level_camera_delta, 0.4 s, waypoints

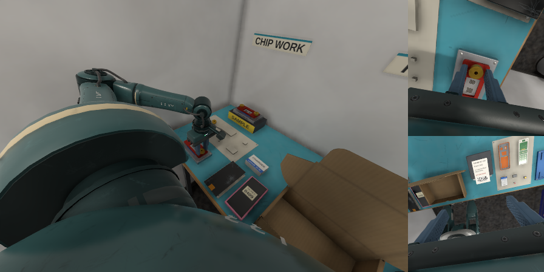R 427 95 -73, 0 100 0, 62 0 -79, 110. L -10 453 388, -2 100 -1, -75 -2 -66, 33. Base. Head 52 44. Camera 502, 0 69 72, 100 0 0

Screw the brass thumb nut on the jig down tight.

R500500500 L500500500501435501490 B500500500 E499500
